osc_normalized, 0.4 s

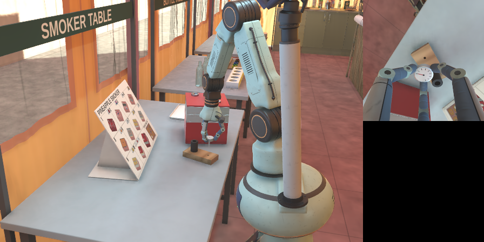R 215 -277 110, 0 -1 -100, 99 12 0, 34, tips 0 -24 146, 21 12 146, -23 13 146. Base. Camera 41 1245 785, 18 -91 -37, -98 -20 2

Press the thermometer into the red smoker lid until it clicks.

[-0.020, -0.322, 0.439, 0.007, -0.002, -0.514, 0.73, 0.000, 0.000, 0.000, 0.000, 0.000, 0.000, 0.000, 0.000, 0.000, 0.000, 0.000, 0.000]
